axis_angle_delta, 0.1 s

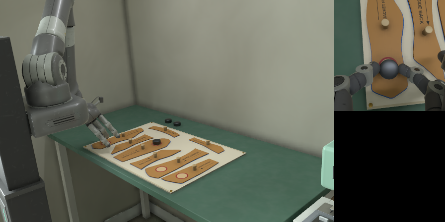R 358 289 53, 46 -3 -89, -4 -100 1, 32, tips 0 -29 175, 30 95 176, 0 26 177, -30 101 174. Base. Camera -289 -1217 660, 53 79 -31, 81 -58 -8

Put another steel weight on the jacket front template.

position: 0.0 0.0 -0.3; rotation: -0.88 0.01 0.48 0.1; gripper: 1.7; thumb: 0.0 0.6 -0.2; index: 0.0 0.0 0.0; middle: 0.0 -0.9 -0.3; ring: 0.0 -0.2 0.1
base: 0.0 0.0 0.0
